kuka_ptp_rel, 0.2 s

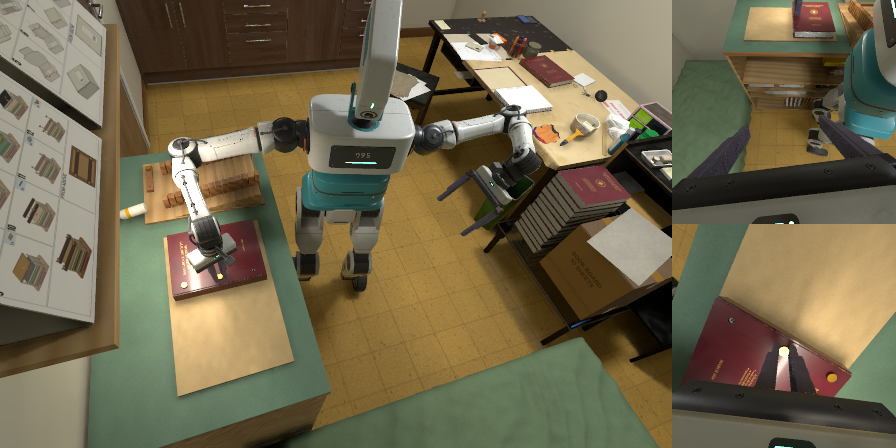R joints 64 79 -63 102 86 -92 166, 408 -447 66, 0 0 -100, 59 -81 0, 17. L joints 55 106 -35 123 -41 80 -44, 307 292 259, 13 -58 -80, -93 -35 10, 128. Torso joints 376. Base. Camera 986 -248 1151, -58 14 -80, 8 99 12

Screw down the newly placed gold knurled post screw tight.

R: PTP_REL {A1 -0.05, A2 -0.01, A3 0.05, A4 -0.03, A5 -0.01, A6 -0.01, A7 0.15}
R: GRIP(0.2)
